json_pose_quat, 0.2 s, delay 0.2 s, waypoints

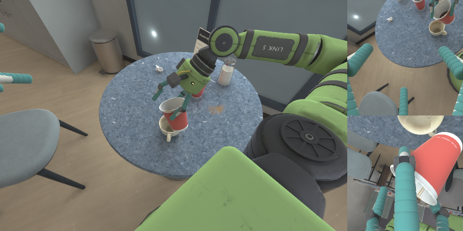R 356 -241 933, 23 57 -79, -71 -46 -54, 78. L 442 5 1147, 21 -75 -62, -96 -27 0, 102. Camera 106 -49 1305, 45 -39 -80, -66 -76 0
{"right": {"position": [0.356, -0.241, 0.933], "rotation": [0.326, -0.854, 0.405, 0.020], "gripper": 0.078}, "left": {"position": [0.442, 0.005, 1.147], "rotation": [0.262, 0.717, -0.546, 0.345], "gripper": 0.102}}

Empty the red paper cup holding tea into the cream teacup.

{"right": {"position": [0.326, -0.251, 0.925], "rotation": [0.320, -0.862, 0.389, 0.058], "gripper": 0.077}, "left": {"rotation": [0.261, 0.717, -0.546, 0.345]}}
